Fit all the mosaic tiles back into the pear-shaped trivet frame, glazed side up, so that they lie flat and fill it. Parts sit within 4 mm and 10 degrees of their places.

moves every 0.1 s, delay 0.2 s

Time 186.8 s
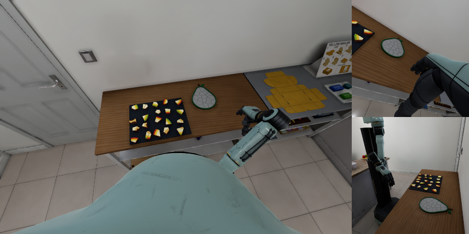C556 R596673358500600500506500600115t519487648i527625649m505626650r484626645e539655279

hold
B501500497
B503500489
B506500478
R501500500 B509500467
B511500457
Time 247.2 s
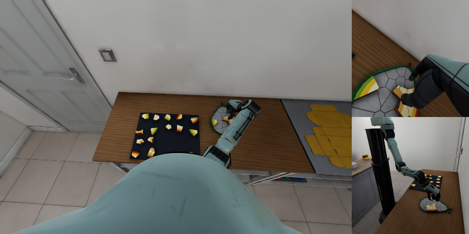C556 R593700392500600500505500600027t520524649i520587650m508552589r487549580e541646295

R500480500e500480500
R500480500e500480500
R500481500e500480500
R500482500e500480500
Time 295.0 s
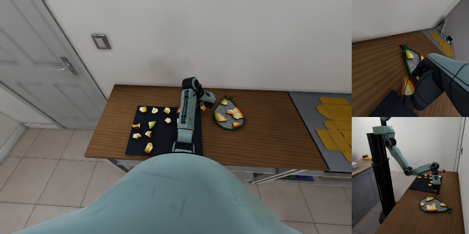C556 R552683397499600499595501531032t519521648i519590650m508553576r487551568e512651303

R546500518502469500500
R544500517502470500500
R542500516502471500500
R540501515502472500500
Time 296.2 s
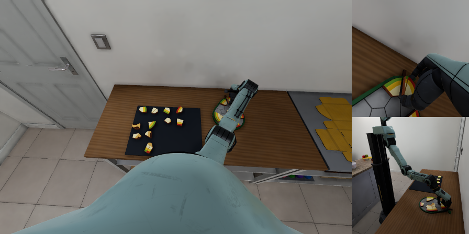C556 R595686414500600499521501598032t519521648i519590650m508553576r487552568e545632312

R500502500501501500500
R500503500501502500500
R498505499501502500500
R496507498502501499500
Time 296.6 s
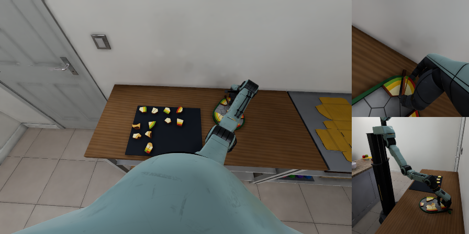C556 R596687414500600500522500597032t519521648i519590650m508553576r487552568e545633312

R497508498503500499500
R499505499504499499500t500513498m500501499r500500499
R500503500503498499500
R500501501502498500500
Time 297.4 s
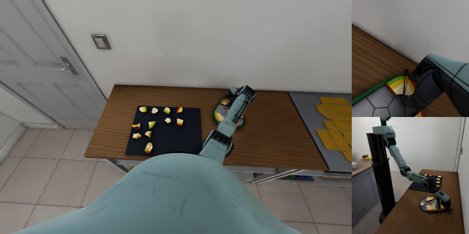C556 R594691414501600506521493597032t519521648i519590650m508554575r487552567e543637309

Rt500506499i501494499
Rt500499500i500499500
R500500500i500501500
hold
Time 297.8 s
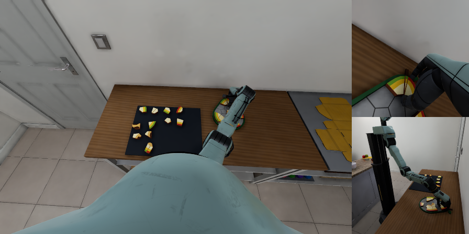C556 R594690414501600506521493597033t518520648i519590650m508554575r487552567e543637309

Rt501500500i500501500
Rt500499500i500501500
Rt500496500i500504500
hold
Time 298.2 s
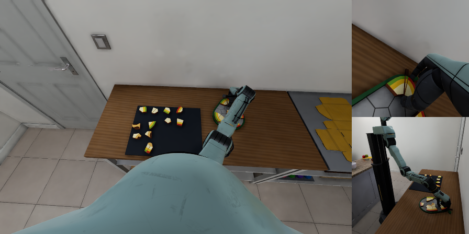C556 R594691414501600506521493597035t519519648i519592650m508554575r487552567e543637309

Rt500498500i500503500m500499505r500498505
Rt501500500i500502500m500498509r500497507
Rm500498509r500497508
Rm500500507r500499507
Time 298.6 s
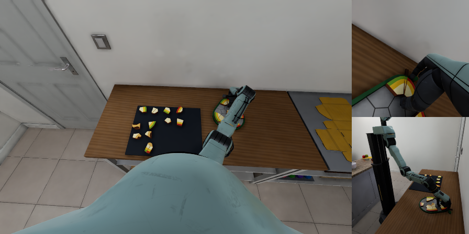C556 R594690414501600506521493597040t519516648i519595650m508553578r487550570e543637309

Rm500500505r500500505
Rm500500504r500500503
R500498500r500500502
R500495500
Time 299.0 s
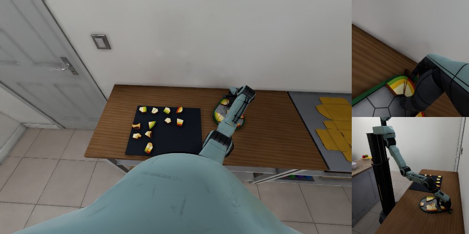C556 R594691414501600506521493597039t520516648i519596650m508552588r487549578e543637309

R499491500
R498486499500499500500
R493485498500497500500
R484487497500494500500
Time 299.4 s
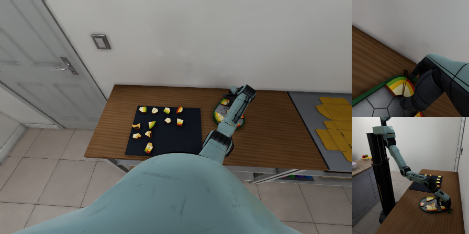C556 R594687414501600507521493598039t520516648i519596650m508552589r487548580e543637309

R472491496499489500500
R461496495499485499500
R451499494499481499500
R444501492498478499500
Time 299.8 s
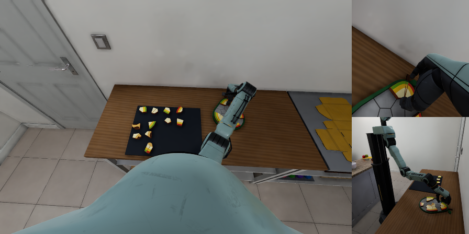C556 R585682412501600506509494599039t519516648i519596650m508552589r487549580e539641306

R441500492498477500500
R441501491498477500500
R440501491499477500500
R440500492499477500500
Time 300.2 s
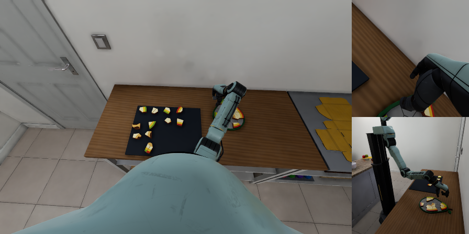C556 R561683408502600505477496597039t519516648i519596650m508552589r487549580e531647303

R440500492498477500500
R440500491498477501500
R440500492498477501500
R440500492498476500500
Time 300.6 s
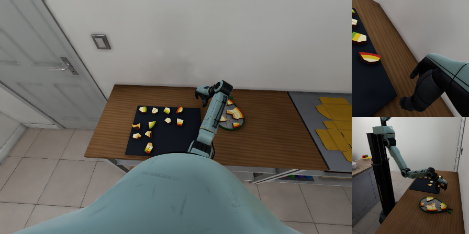C556 R535683404502600504445498583039t519516648i519596650m508552589r487549580e523649303

R440501491498476500500
R440500491499477501500
R440500492499477501500
R440500492498477501500
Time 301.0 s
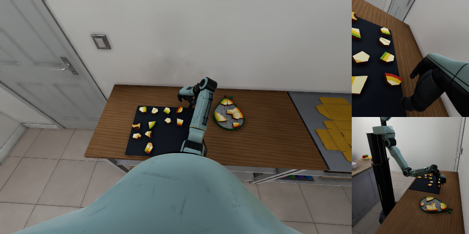C556 R509683400501600503419500559039t519516648i519596650m508552589r487549580e515650305

R440500492498477501500
R440501492499477501500
R445502492499479501500
R456503494499483500500
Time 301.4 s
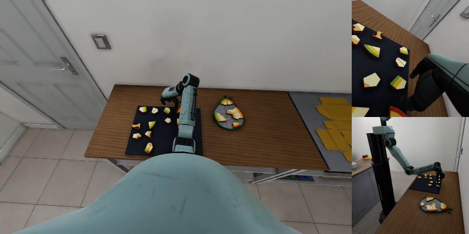C556 R483683396501600501404500528039t519516648i519596650m508552589r487549580e505647310

R469505496499488501500
R480507497499493501500
R490505498500496501500
R497502499
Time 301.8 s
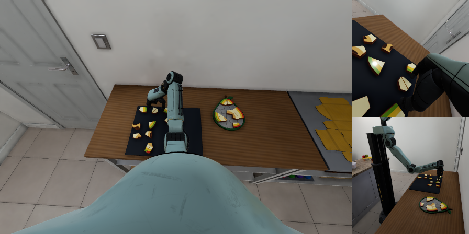C556 R465685393500600500400500505039t519516648i519596650m508552589r487549580e499644313

hold
R500500500
hold
R500502500t500504500i500496500
R500506500t500505500i500495500
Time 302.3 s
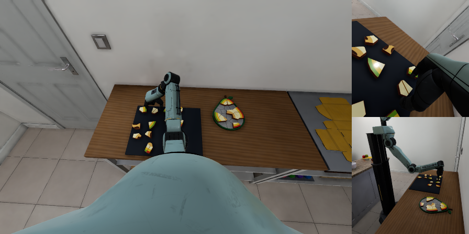C556 R463686393500600500400500503039t519516648i519596650m508552589r487549580e498645313

R500509500i500495500
R500509500t500499500i501500500
R500508500t500503500i501496500m500500499r500500499
R500506500t500500501i500499500m499500500r500500501
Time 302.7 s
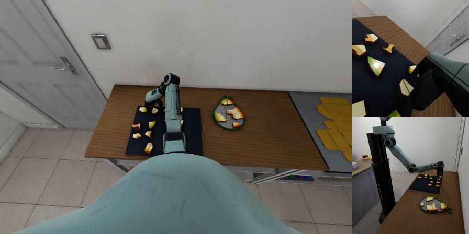C556 R463689393500600500400500503033t520520648i519592650m508552589r487549580e498645313

R500504500r500500501
Rt500506500i500495500m500500499r500500499
Rt500502500i499500500m500500501r500500499
Rt500505499i500497500m500501500
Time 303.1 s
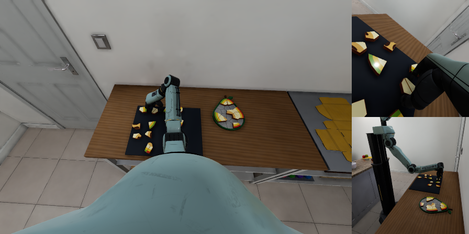C556 R463691393500600500400500503032t519520649i520590650m508552589r487548580e498645312

Rt500498500i500502500m500500501r500500501
Rt500503500i500497500
Rt500504500i500496500m500500501
hold
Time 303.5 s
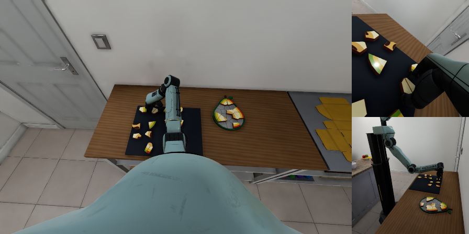C556 R463691393500600500400500503027t519524649i520589650m508552589r487548580e499645312

Rt500504500i500496500
Rt500504500i500496500
Rt500499500i499500500
Rt500503499i500496499m500500499r500500499
Rt500508498i501492498m500500496r500500496
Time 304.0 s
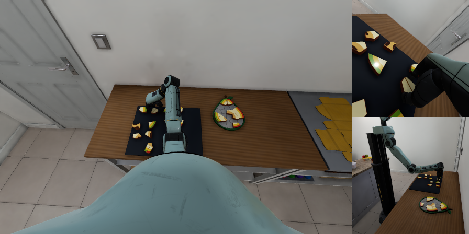C556 R463691393500600500400500503021t520529649i520585650m508552590r487549580e499645312

Rt501511498i502489498
Rm500500496r500500496
R501498500t501511498i501489498m500500496r500500497
R501496500m500500496r500500497
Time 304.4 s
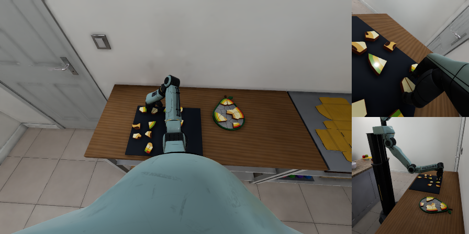C556 R463691393500600500400500503019t520530648i520583650m508552586r487549576e499645312

R501491500t501512498i501489498m500500496r500500497
R501486500500501500500i502488498m500500496r500501497
R506484500500504500500m500500496r500501497
R515486500500509500500m500500497r500501497
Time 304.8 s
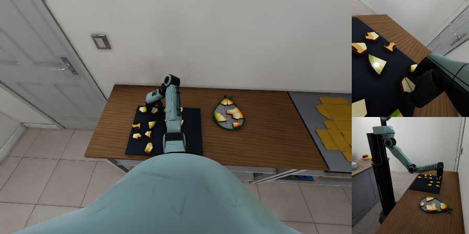C556 R464688393500600500400500503019t520530648i520583650m508552581r487549572e499645313

R527491501500516500500m500501497r500501497
R538495502500522500500
R547498502500528500500
R554499502499532500500t501512497m500501499r500501499
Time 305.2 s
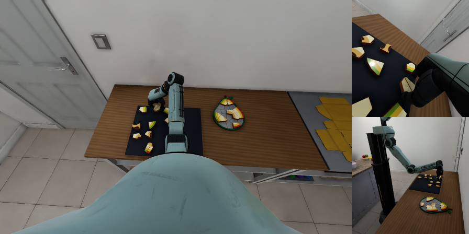C556 R472683394500600500402500521019t520530649i520583650m508553576r487550569e504649308

R556500502500533500500
R557500503500534499500
R557501503500534499500
R557500503500534499500
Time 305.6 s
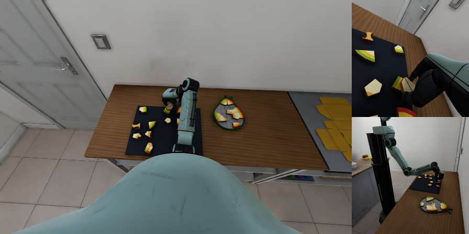C556 R496683395499600500423499564020t520530648i520583650m508554575r487551567e511654298

R557500502500535499500
R557500503500535499500
R557501503500534499500
R558500503500534499500
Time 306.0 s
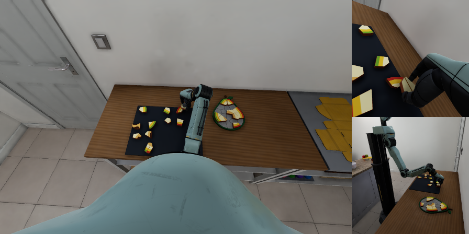C556 R521682396499600500466500594020t520530648i520583650m508554575r487551567e515657292

R557500503500534498500
R557500504500534498500
R557500504500534499500
R557500503500535499500
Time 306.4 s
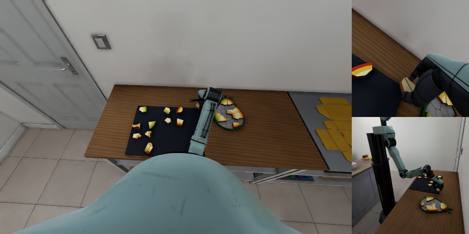C556 R546683398499600500518500598020t520530648i520583650m508554575r487551567e519656292

R557500503499535498500
R557501503499534498500
R552502504500531498500
R543504503500526499500
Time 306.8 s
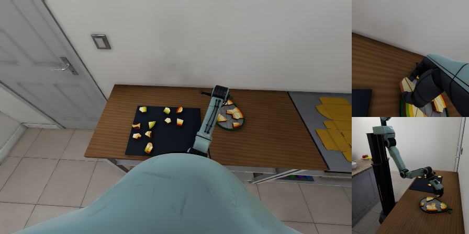C556 R572683399499600500565501576020t520530648i520583650m508554575r487551567e524651299

R531506502500519499500
R519508501500512498500
R509507501499506498500
hold
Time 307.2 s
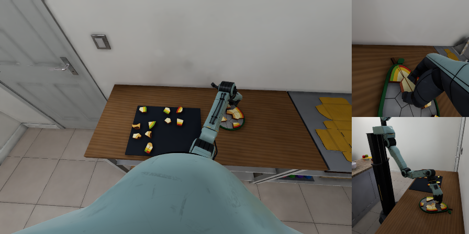C556 R589685400499600500587501549020t520530648i520583650m508554575r487551567e529646305

hold
hold
hold
R500500500500501500500
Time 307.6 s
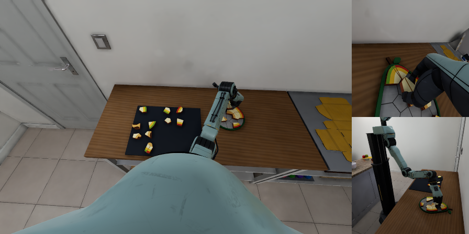C556 R590686400500600500589500546020t520530648i520583650m508554575r487551567e529645306

R500501500500502500500
R500503500
R500504500
R500505500
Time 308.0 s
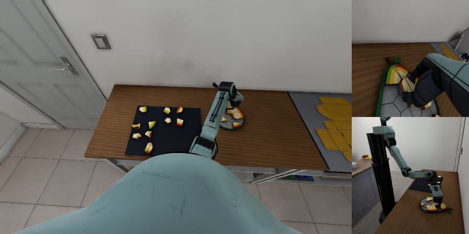C556 R590687400500600500589500545020t520530648i520583650m508554575r487551567e529645306

R500505500
R500506499
R500506499
R500505500
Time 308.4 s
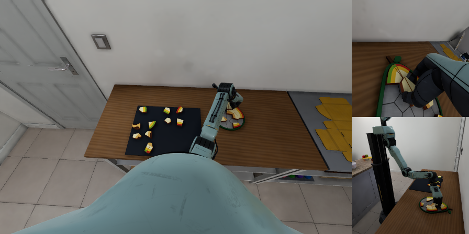C556 R590690400500600500589500545020t520530648i520583650m508554575r487551567e529646306

hold
hold
R500500500
hold
hold
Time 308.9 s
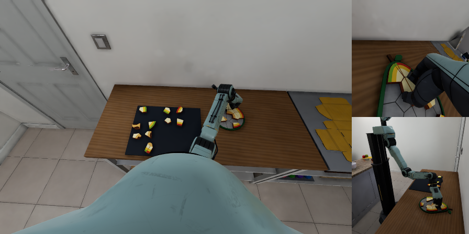C556 R590691400500600500589500545020t520530648i520583650m508554575r487551567e529646306

R501500500500499500500t501509499i501491498
Rt500503499i500497499
Rt500499500i500501500
hold
Ri500501500
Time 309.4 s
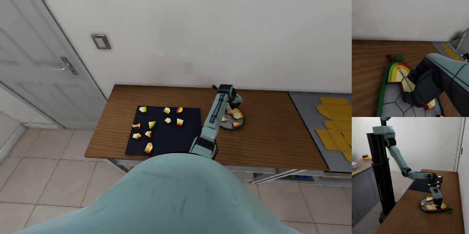C556 R591691400500600500589500546021t520529648i520584650m508554575r487551567e529646306

R500499500t500499500i500501500
R500497500t500497500i500503500
R500493500t500494500i500505500m500499504r500499503
R499489500500499500500t500496500i500503500m500498508r500497507
R496485499500498500500m500499510r500498509
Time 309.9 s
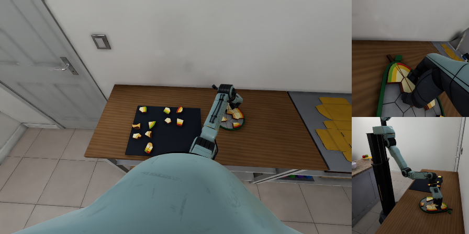C556 R591690400500600500589500546025t519527649i520587650m508554575r487551567e529646306

R488485497500494500500m500499508
R478488495500490500500m500500506r500500505
R466493491500484500500
R457496489500478500500r500500502
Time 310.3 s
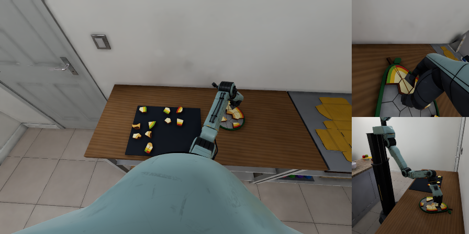C556 R587684399501600500586500551028t519523648i520589650m508552586r487549577e527648303

R449499486500474501500m500500501r500500501
R443500485499472501500
R441501485499471501500
R440501485500470501500
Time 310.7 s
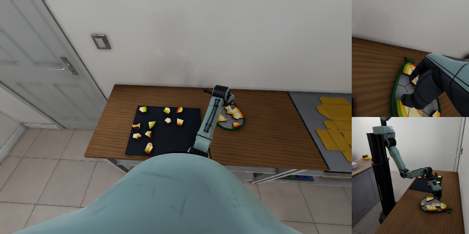C556 R567683394501600500564499577028t519523648i520589650m508552589r487549579e519656292

R440501485500470501500
R441500485499471501500
R441500485499471501500
R440501485499470502500
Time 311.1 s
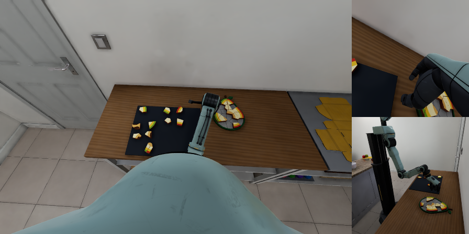C556 R541683387502600501524499597028t519523648i520589650m508552589r487549579e512662281

R441501485499470502500
R441501485500470501500
R441501486500470501500
R442502486499471502500
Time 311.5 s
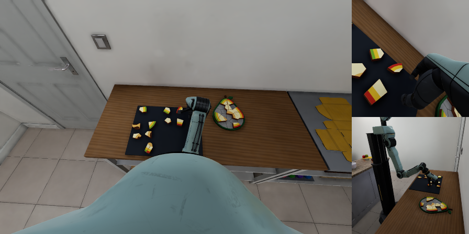C556 R512683379502600501475500597028t519523648i520589650m508552589r487549579e508664276

R450503488499476502500
R461505490499481501500
R474506494499487501500
R485506496499492501500
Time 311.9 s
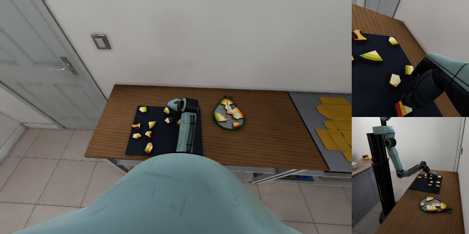C556 R492684374501600501444500583028t519523648i520589650m508552589r487549579e504664275

R493504498500496501500
R498502500500499501500
hold
hold
